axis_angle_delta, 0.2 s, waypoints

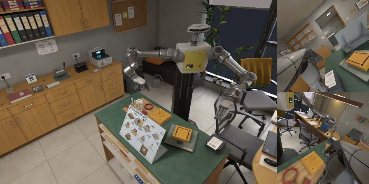R 351 -546 330, -17 11 -98, 52 86 0, 72, tips 9 -10 133, 17 109 135, 6 48 86, -10 44 84. L 696 29 232, 28 -31 -91, -62 67 -42, 104, tips 9 10 133, 25 -112 135, 6 -113 135, -11 -113 131. Base. Camera 1665 -641 1183, -83 3 -56, 7 100 -5

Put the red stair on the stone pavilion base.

right position: 0.0 -0.1 -0.1; rotation: -0.61 -0.79 0.07 0.8; gripper: 7.1; thumb: 0.0 0.0 0.0; index: 0.0 0.4 -0.2; middle: 0.1 -0.1 -0.5; ring: -0.1 -0.1 -0.9
left position: 0.0 0.0 0.0; thumb: 0.0 0.0 0.0; index: 0.0 0.0 0.0; middle: 0.0 0.0 0.0
base: 0.1 0.0 0.0
